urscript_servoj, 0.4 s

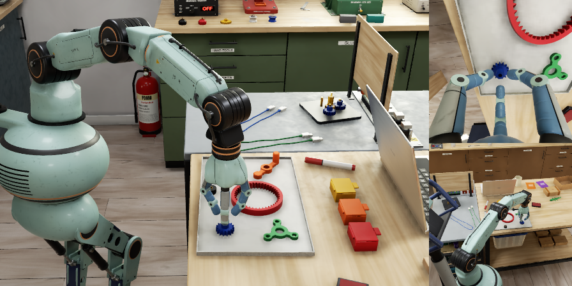R joints 111 65 44 8 74 -15, -274 -649 933, -1 0 -100, -14 -99 0, 29, tips 0 -23 147, 19 11 146, -20 11 147. Torso joints 262. Base. Camera -1129 -1020 1621, 79 37 -48, 42 -91 0
servoj([1.9414, 1.1428, 0.7672, 0.1389, 1.2833, -0.2681])
rq_move(203)
set_thumb([0.000, -0.023, 0.147])
set_index([0.019, 0.011, 0.146])
set_middle([-0.020, 0.011, 0.147])
set_torso([0.262])
set_base([0.000, 0.000, 0.0000])

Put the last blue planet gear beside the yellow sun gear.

servoj([1.9367, 1.1619, 0.7931, 0.1412, 1.2367, -0.2702])
set_thumb([0.000, -0.022, 0.146])
set_index([0.020, 0.011, 0.146])
